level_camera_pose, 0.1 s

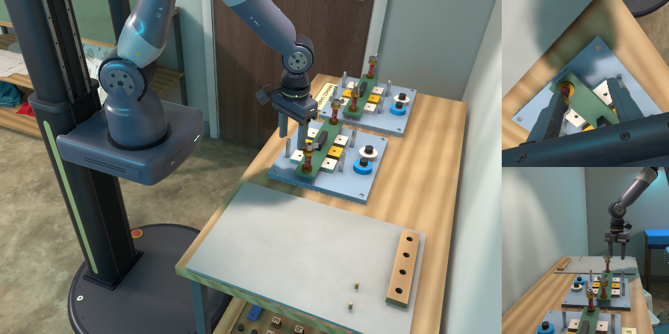R 107 622 909, 1 100 0, -64 1 77, 54. Base. Camera 1531, 0 62 79, 100 -1 0
R527655477501600500436501577054 B500500500

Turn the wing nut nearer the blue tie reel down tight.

R529655483501600500427501568054
